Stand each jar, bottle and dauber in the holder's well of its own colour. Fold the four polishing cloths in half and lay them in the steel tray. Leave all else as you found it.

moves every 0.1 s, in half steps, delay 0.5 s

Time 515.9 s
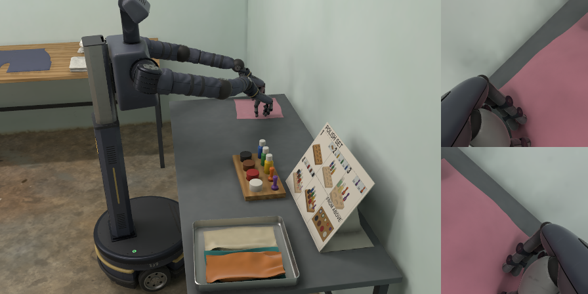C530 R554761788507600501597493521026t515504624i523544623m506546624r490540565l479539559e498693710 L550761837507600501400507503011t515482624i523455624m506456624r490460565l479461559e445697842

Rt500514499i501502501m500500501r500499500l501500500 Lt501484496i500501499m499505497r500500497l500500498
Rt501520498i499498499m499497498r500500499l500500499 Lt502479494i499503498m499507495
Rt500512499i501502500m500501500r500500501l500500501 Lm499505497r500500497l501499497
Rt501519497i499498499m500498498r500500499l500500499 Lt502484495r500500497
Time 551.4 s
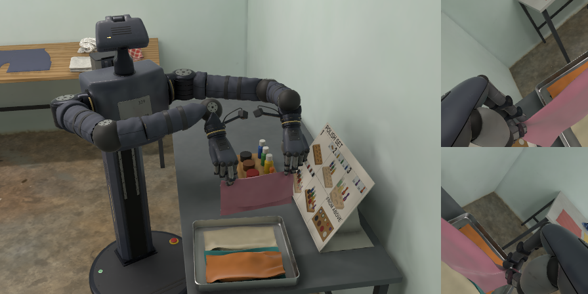C530 R502696539501600496536496407000t513538622i523550626m506556623r490543556l478542551e414658542 L549696550501600497491503600000t517465624i523452625m505457624r490457556l478459551e542671652

hold
hold
hold
hold
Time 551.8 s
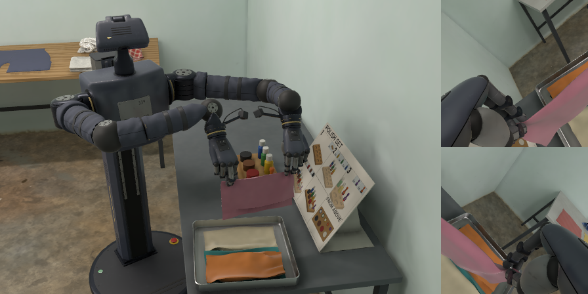C530 R502696539501600496536496407000t513538622i523550626m506556623r490543556l478542551e414658542 L549696550501600497491503600000t517465624i523452625m505457624r490457556l478459551e542671652

hold
hold
hold
hold
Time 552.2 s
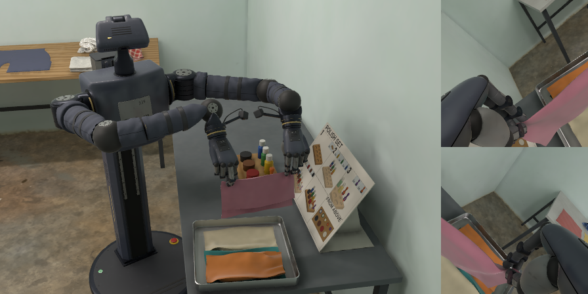C530 R502696539501600496536496407000t513538622i523550626m506556623r490543556l478542551e414658542 L549696550501600497491503600000t517465624i523452625m505457624r490457556l478459551e542671652

hold
hold
hold
hold
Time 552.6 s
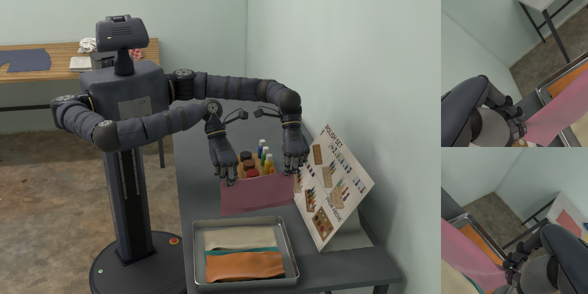C530 R502696539501600496536496407000t513538622i523550626m506556623r490543556l478542551e414658542 L549696550501600497491503600000t517465624i523452625m505457624r490457556l478459551e542671652

hold
hold
hold
hold
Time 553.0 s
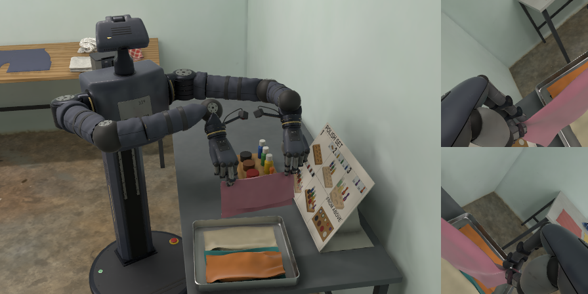C530 R502696539501600496536496407000t513538622i523550626m506556623r490543556l478542551e414658542 L549696550501600497491503600000t517465624i523452625m505457624r490457556l478459551e542671652

hold
hold
R497502495 L498502493
R493504487500502500500e491492495 L494504486500502500500
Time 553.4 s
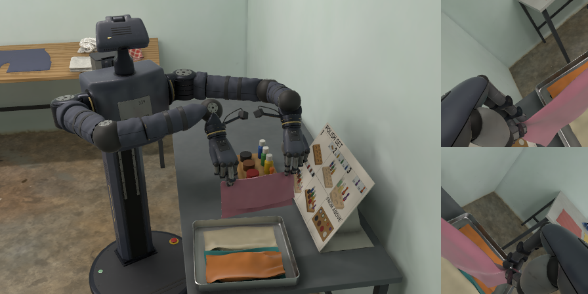C530 R502696539501600496536496407000t513538622i523550626m506556623r490543556l478542551e414658542 L549696550501600497491503600000t517465624i523452625m505457624r490457556l478459551e542671652

R490506480e488494492 L491506476
R487508475498502499500e485500489 L489508469498502499500
R484512470498504499500e485502489 L486510464496504499500
R485514468498504499500e483504488 L487514462496504499500
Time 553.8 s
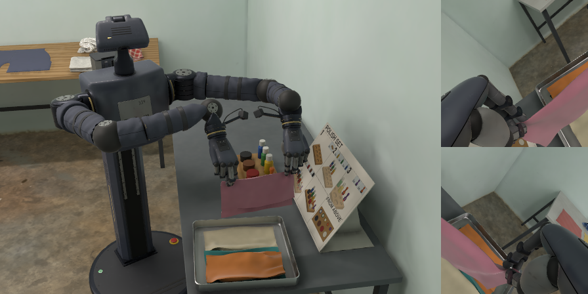C530 R502696538501600496536496407000t513538622i523550626m506556623r490543556l478542551e414658542 L549696550501600497491503600000t517465624i523452625m505457624r490457556l478459551e542671651

R485514468498504499500e485508489 L485516462498504499500
R485516468496504499500 L485516462498504499500
R485518468496504499500 L485518462496504499500
R486518471498504499500 L487518462496504499500
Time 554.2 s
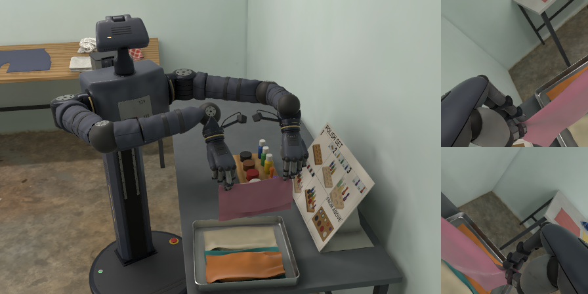C530 R499698533501600495534495406000t513538622i523550626m506556623r490543556l478542551e411657540 L547698543501600496493504600000t517465624i523452625m505457624r490457556l478459551e541671646

R486520471498504499500 L491520463496504499500
R488522471496504499500 L490522463496504499500
R488522471496506501500 L489522463496504499500
R490522472496506501500 L490522463496504499500
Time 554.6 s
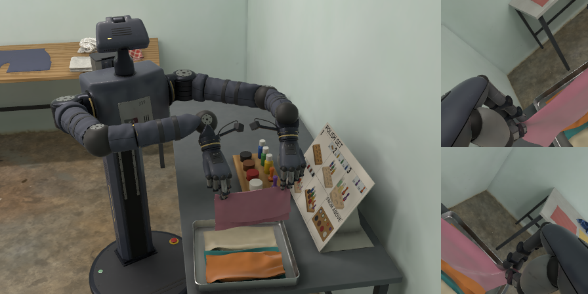C530 R496701526502600493531493405000t513538622i523550626m506556623r490543556l478542551e408659537 L544701535501600494496506600000t517465624i523452625m505457624r490457556l478459551e539673639

R490524472496506499500 L492524464496506501500
R491526474496504499500 L492524464496506501500
R493526475496504499500 L492526466494504498500
R493528477496506501500 L493528468494504498500
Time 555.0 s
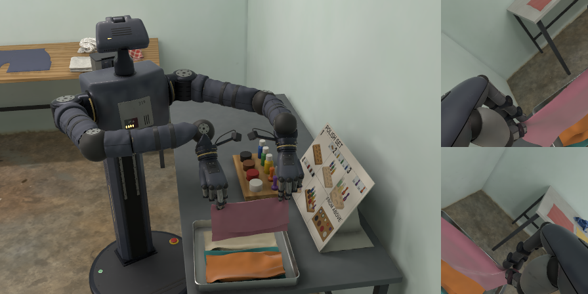C530 R493706520501600491528491404000t513538622i523550626m506556623r490543556l478542551e405662535 L541706527502600492499509600000t517465624i523452625m505457624r490457556l478459551e536676633

R493534483496504501500 L495534477496504499500
R495538490496502499500 L497538484496504499500e492512491
R497542497496502499500 L499542496496502499500
R498542506496502499500 L499542504496500501500
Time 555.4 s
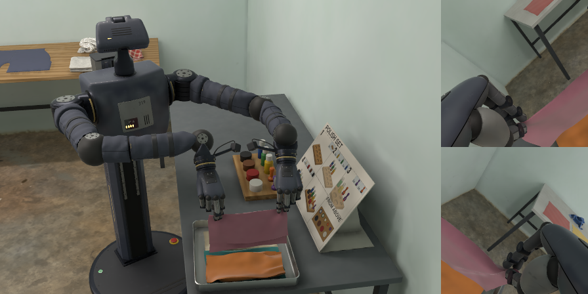C530 R492711514502599489525488404000t513538622i523550626m506556623r490543556l478542551e404665534 L540711519501599488503512599000t517465624i523452625m505457624r490457556l478459551e533679626

R498540518 L497540516
R498532527498500499500e501510503 L498532527
R496526534e504506501 L495524536498500499500e518514537
R494518540 L494520540
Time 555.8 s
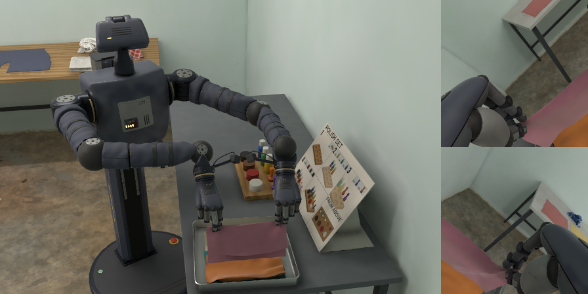C530 R491719511502599486522486404000t513538622i523550626m506556623r490543556l478542551e404669534 L539719515502599486506514599000t517465624i523452625m505457624r490457556l478459551e531682624

R493516542 L493520544
R496510541 L498510541
R495516542 L495514542
R495518542 L494516540502500501500
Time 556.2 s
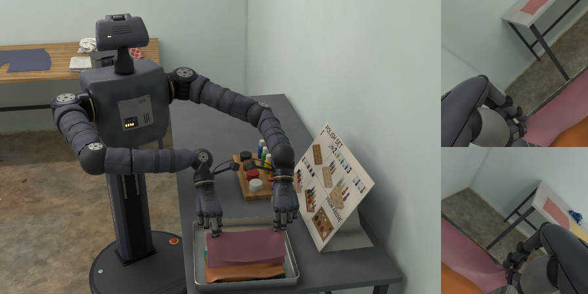C530 R490727516502599484522484404000t513538622i523550626m506556623r490543556l478542551e404672534 L539726520502599484505516599000t517465624i523452625m505457624r490457556l478459551e533685630

R495518536502500501500 L496518534
R496516526504500501500 L495518528504500501500
R498514518 L498512520
R498510514 L498508512
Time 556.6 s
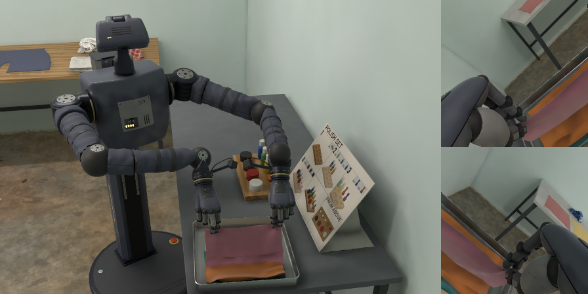C530 R489730525502599484522484404000t513538622i523550626m506556623r490543556l478542551e405675535 L537730529502599484505516599000t517465624i523452625m505457624r490457556l478459551e537688640

L498506506
L499502502
hold
hold
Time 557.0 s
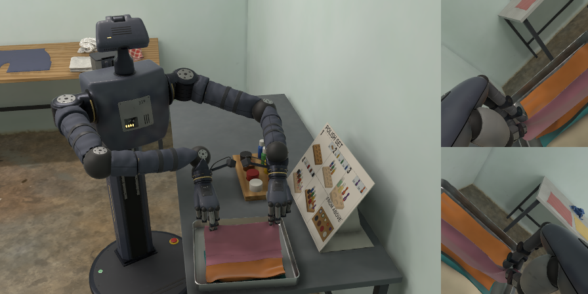C530 R488733531502599486522486404000t513539622i523550626m506556623r490543556l478542551e406677536 L537733535501599485505515599000t517465624i523452625m505457624r490457556l478459551e538689646

hold
R498500506e504494501 L498498506502500501500
R498502512502500501500 L498500512
R498504518 L498502518
R499506525502498501500 L499506525502500501500
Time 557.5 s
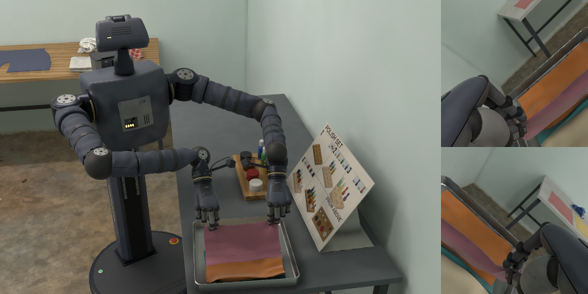C530 R488734532501599486522486403000t513538622i523550626m506556623r490543556l478542551e406677536 L536734536501599486505514599000t517465624i523452625m505457624r490457556l478459551e538689646

R498508527502498501500 L498508527
R497510529502500501500 L497512529503500499500
R497514529502500501500 L495514528
R495516528502500501500 L495516528504502501500
R496520526 L496520526
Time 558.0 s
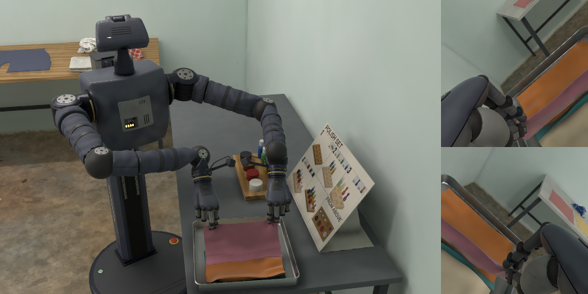C530 R488735535501599487522487403000t513538622i523550626m506556623r490543556l478542551e407677537 L536734539501599487505513599000t517465624i523452625m505457624r490457556l478459551e539689649

R497522524504500499500 L497522524502500501500
R497524522 L497524522
R498524520e508508507 L498522520502500501500
R498524520502500501500 L498524520504500501500
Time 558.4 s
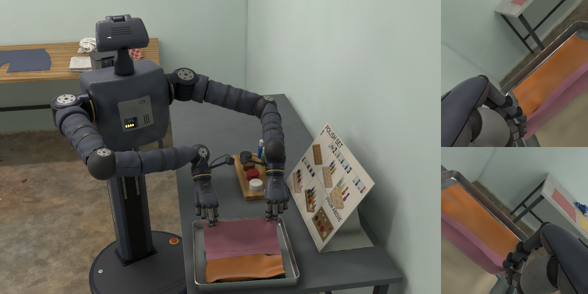C530 R487737541501599488523488403000t513538622i523550626m506556623r490543556l478542551e408680538 L535737545501599488505512599000t517465624i523452625m505457624r490457556l478459551e540690655

R498524520504500501500 L498526520504500499500
R496526520 L498528518504500499500
R497526518504500499500 L497528518504500501500e501498509
R497528518504500499500 L497528518504500501500
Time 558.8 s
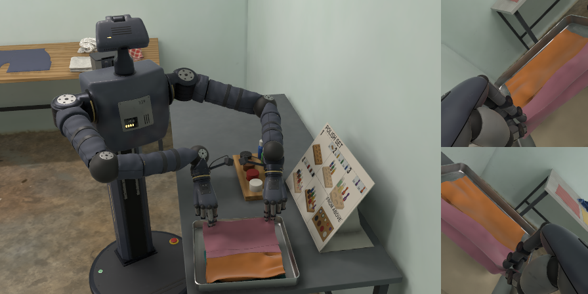C530 R486742546501599490523490403000t513538622i523550626m506556623r490543556l478542551e409683539 L535742550501599489505511599000t517465624i523452625m505457624r490457556l478459551e540691659

R497528516504500499500 L497524516504500499500
R498524514504500501500 L498524514504500499500
R498520512504500501500 L498520512504500501500
R500514508504500501500 L500514508
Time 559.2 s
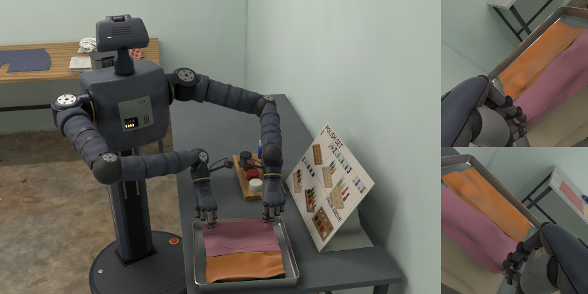C530 R486748550501600492523492403000t513538622i523550626m506556623r490543556l478542551e410686540 L534748554501600492505507600000t517465624i523452625m505457624r490457556l478459551e540691661

R498510506 L498510506502500501500
hold
L499502502
hold
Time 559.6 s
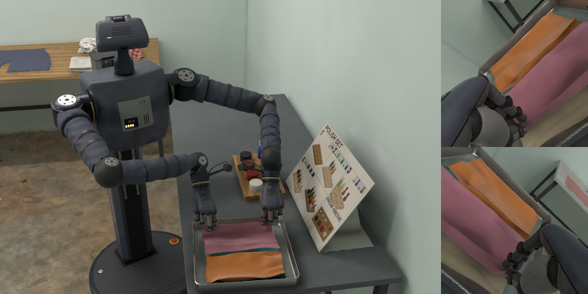C530 R485753554500600495523495403000t513538622i523550626m506556623r490543556l478542551e411690542 L534753558501600496505504600000t517465624i523452625m505457624r490457556l478459551e540692662

hold
hold
hold
R501500498
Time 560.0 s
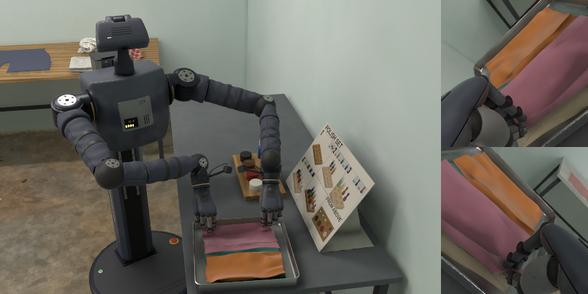C530 R485755555500600497523497403000t513539622i523550626m506556623r490543556l478542551e411691542 L534755559500600497505503600000t517465624i523452625m505457624r490457556l478459551e539692663

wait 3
R498500506503500499500 L499500504
R499502510 L498502508503500499500
R498504512 L498504512
R498504512502500501500 L499502510
R498502508 L500502506502500501500
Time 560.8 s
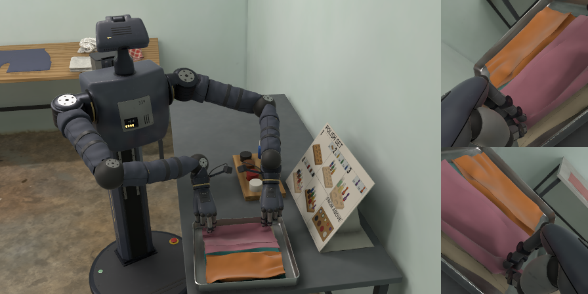C530 R485755554500600496523497403000t513539622i523550626m506556623r490543556l478542551e411691542 L534755559500600497505503600000t517465624i523452625m505457624r490457556l478459551e539692663

hold
hold
hold
L499498502
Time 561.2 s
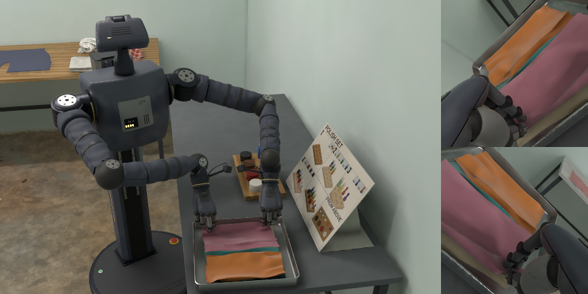C530 R485756557500600498523498403000t513539622i523550626m506556623r490543556l478542551e411691542 L534755561500600498505502600000t517465624i523452625m505457624r490457556l478459551e540692664

R499498502t503508497i499493497m500500499r500499502l500499501 L499498504t500487495i499504498m501500498r500501502l500500501
Rt502499501i501507501m500505502r500498506l501499503 Lt499497499i501493501m501489501r500501504l500501503
Rt502492502i500510499m500508502r500497506l501498507 Lt498505500i500487501m502481502r500502508l501502507
Rt501490502i500516500m500507502r500499507l500499504 Lt498507501i500486500m501481502l500501504
Ri500510500
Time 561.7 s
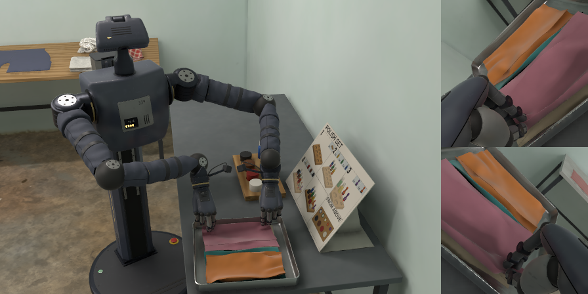C530 R485756557500600498522498403000t513539622i523550626m506556623r490543556l478542551e411692542 L533756561500600499505501600000t517465624i523452625m505457624r490457556l478459551e540692664

Rt500497501r500501503l500500502 Lm500496500r500500502l500500502
Rr500500502 Li500499500r500500502
Lm500501500
Rl500500501 Ll501500501
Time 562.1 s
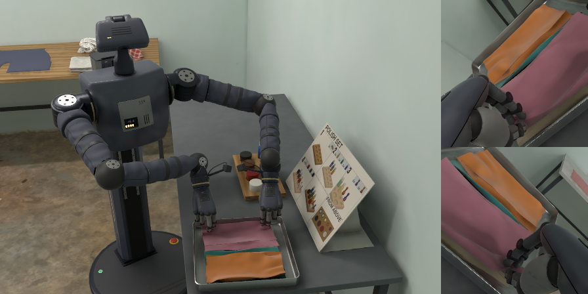C530 R485756557500600498522498403010t515535623i523556625m506562625r490540562l479540556e411692542 L533755562500600499505501600008t516465624i524443626m506443625r490459562l479460556e540692664

hold
R499496502 L499496502
R498492506503500499500 L498492506
R499484510l501499501e504490499 L499486510503500499500
R498480512502500501500e503484497 L498480512
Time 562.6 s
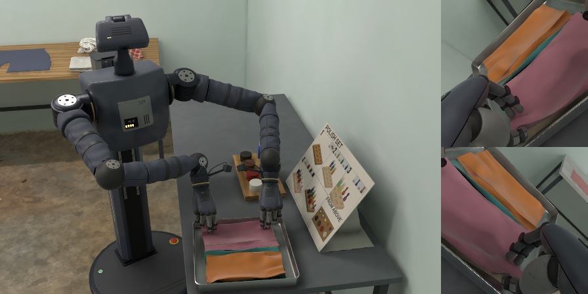C530 R485756557500600498522498403020t515530625i524564626m506564625r490540566l478540559e411692542 L533755562500600499505501600020t515471625i524436625m506436625r490460566l479460559e540692664

R499474510 L499474510
R498470508 L500470508
R499468504 L499466504
R500468500 L498466499
R500468500 L500468500
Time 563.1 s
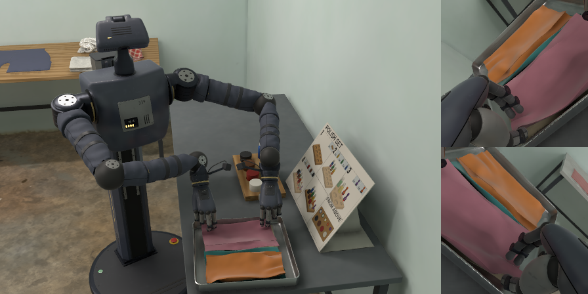C530 R485753559501600500522499403020t515530625i524564626m506564625r490540566l479539559e411690542 L533753563501600500506500600020t515471625i524436625m506436625r490460566l479460559e540691666

R500468500 L500468500
R500468500 L500466500
R498466499 L498466499
R498466499 L498468499
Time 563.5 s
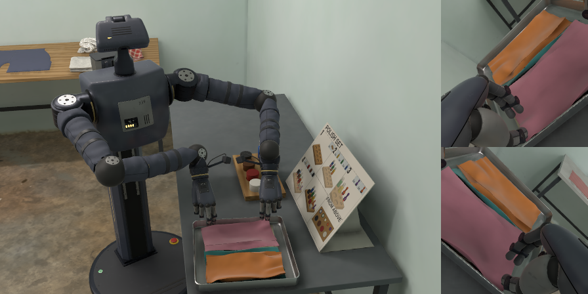C530 R485747560500600500523500403020t515530625i524564626m506564625r490540566l479539560e411687541 L533747564501600499505501600020t515471625i524436625m506436625r490460566l479460559e541688667

R501468498e501476496 L501468498
R501472498 L501472498
R500476500 L501476498
R501482498 L498482499
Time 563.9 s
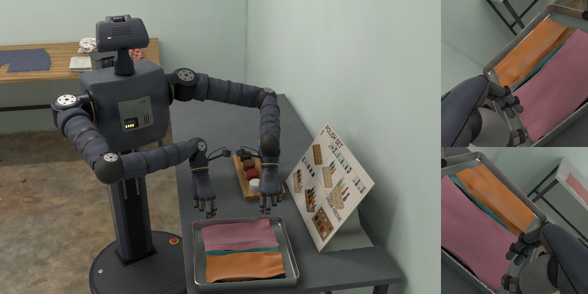C530 R485740560500600500522500403020t515530625i524564626m506564625r490540566l479539560e411684540 L533740564501600500505500600020t515471625i524436625m506436625r490460566l479460559e541686668

R501488498 L500488500
L500494500
hold
hold
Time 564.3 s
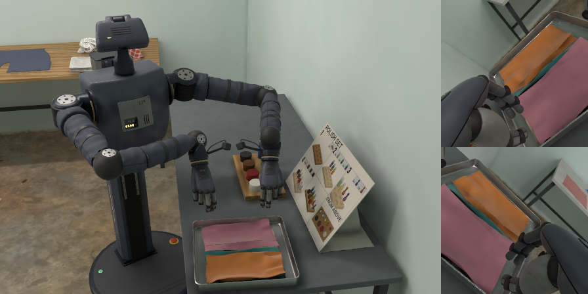C530 R485734560500600500523500403020t515530625i524564626m506564625r490540566l479539560e411680540 L533734564501600500505500600020t515471625i524436625m506436625r490460566l479460559e541684668

R497494501t500496500i500503500m500504500 L497494501t500504500i500496500m500496500
R494486505t500488500i500512500m500512500 L496486505t500512500i500488500m500488500
R492476506t500480500i500520500m500519500 L495476509500498500500t500520500i500480500m500480500
R489470509500498500500t500475500i500524500m500524500e497470495 L496470513499496502500t500524500i500476500m500476500
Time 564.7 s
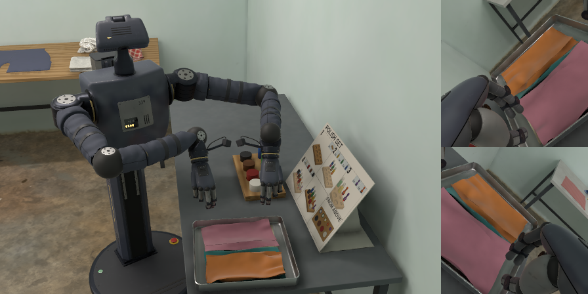C530 R485731560500600500523500403020t515530625i524564626m506564625r490540566l479539560e411679540 L533731564501600500505500600020t515471625i524436625m506436625r490460566l479460559e542684667

R484466510500496500500t500474499i500525500m500526500e494452492 L493466517499496502500t500526500i500474500m500474500
R481464513500496500500t500479498m500521500e494442492 L490464520502496501500t500521499i500483500m500480500
R479464514500496500500e495442496 L486464523502496501500
R478466516500494500500i500505499e492442498 L488466526500494500500i500496499
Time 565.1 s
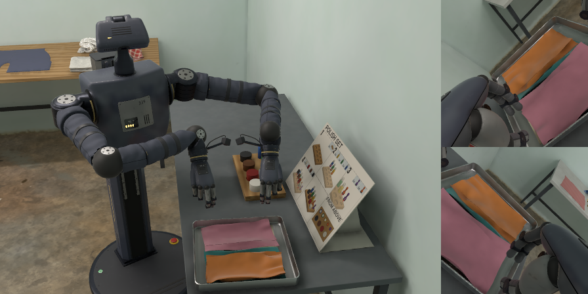C530 R484729560500600500523500403043t515519625i524576626m506576625r490540566l479539560e411678539 L532729565501600500505500600042t515482625i524424626m506424626r490460566l479460559e542683668

R476470518500494500500e489450496 L487470529500494500500
R473474521501494503500e489464496 L483476533502494501500
R473476521501494503500e490476497 L483476533502494501500
R473478521500494500500e490470499 L481478534500494500500
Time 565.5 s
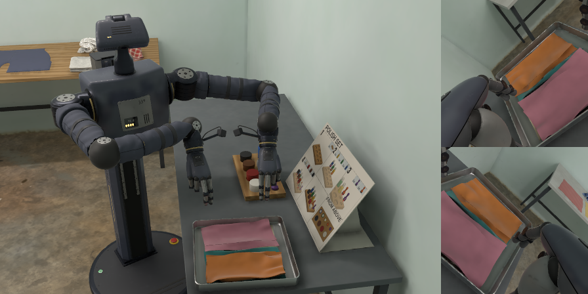C530 R480721563501600500525500403096t515491624i524601626m506603625r490540566l479539560e410667538 L530721569500600500502500600096t515509624i524399626m507397626r490460566l479460559e542680672

R471482520500494500500e487458500 L482480536500494500500
R471482520500494500500e487464500 L482482536500494500500
R470484522500494500500e488476498 L480484536500494500500
R468486521500494500500e489472501 L480486536500494500500
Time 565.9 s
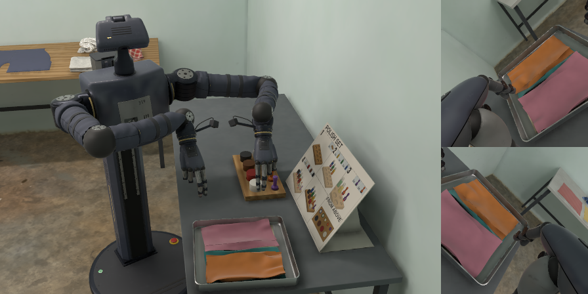C530 R475716567500600500530500405096t515490623i524605625m506604625r490540566l479539560e408658537 L527716576500600500497500600096t515510624i524396625m507396626r490460566l479460559e542677678

R468488521500492500500e488462505 L480488536502494501500
R470490522501492503500e489470503 L480490538501494503500
R470492522501494503500 L480492538499494502500
R471494520500494500500 L482494538500494500500
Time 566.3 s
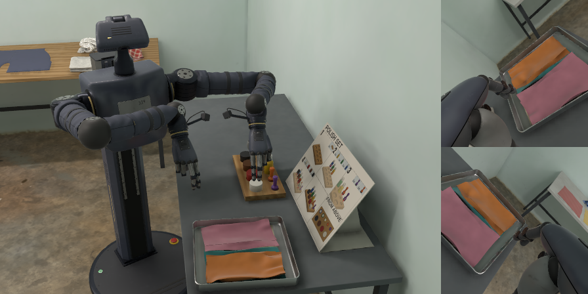C530 R468712572501600500534500406096t515490623i524605625m506604625r490540566l479539560e405651537 L523712583500600500492500600096t515510624i524396625m507396626r490460566l479460559e540674685

R473496519500494500500 L483496534502494501500
R476496516 L485498529502496501500
R484498512500498500500 L488500519500496500500
R489500507500498500500 L494500513
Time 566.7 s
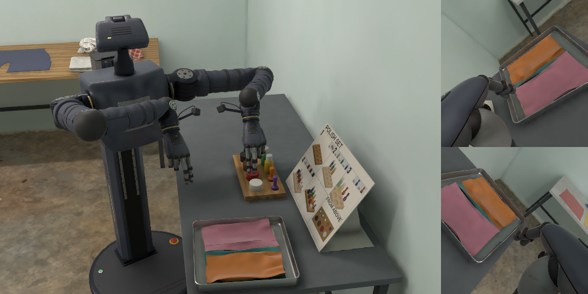C530 R462710576500600500539500408096t515490623i524605625m506604625r490540566l479539560e403646537 L519709591500600499488500599096t515510624i524396625m507396626r490460566l479460559e538672692

L496500507
hold
R500500500
hold
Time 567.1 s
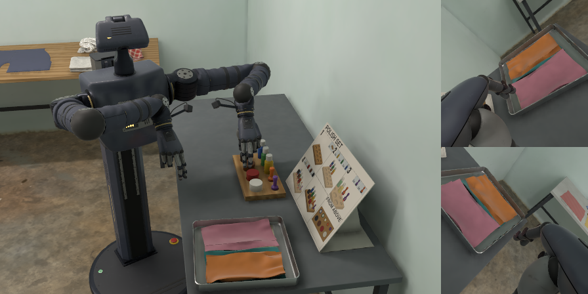C530 R457709580501600500542500409096t515490623i524605625m506604625r490540566l479539560e402645537 L516709597500600500484500599096t515510624i524396625m507396626r490460566l479460559e536670698

hold
hold
hold
hold
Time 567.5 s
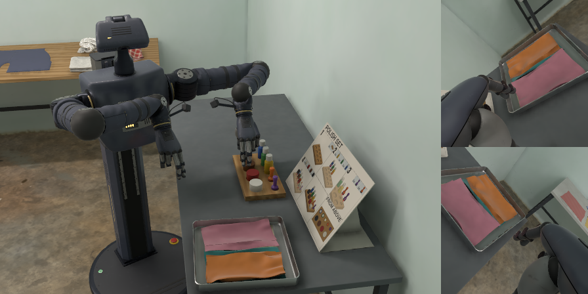C530 R456709580500600500542500409096t515490623i524605625m506604625r490540566l479539560e402645537 L515709598500600500484500599096t515510624i524396625m507396626r490460566l479460559e536670699

hold
hold
hold
hold
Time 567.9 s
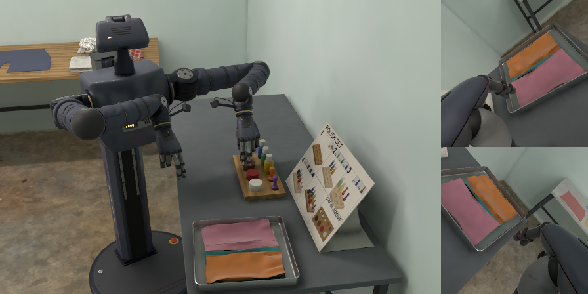C530 R456709580500600500542500409096t515490623i524605625m506604625r490540566l479539560e402645537 L515709598500600500484500599096t515510624i524396625m507396626r490460566l479460559e536670699

hold
hold
hold
hold
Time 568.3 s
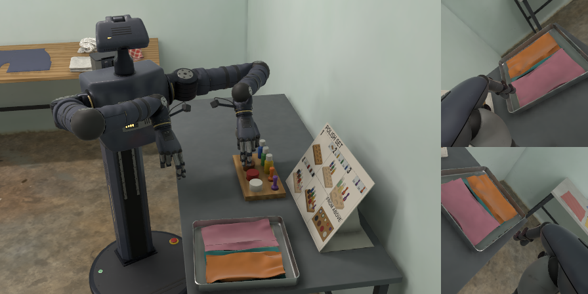C530 R456709580500600500542500409096t515490623i524605625m506604625r490540566l479539560e402645537 L515709598500600500484500599096t515510624i524396625m507396626r490460566l479460559e536670699

done
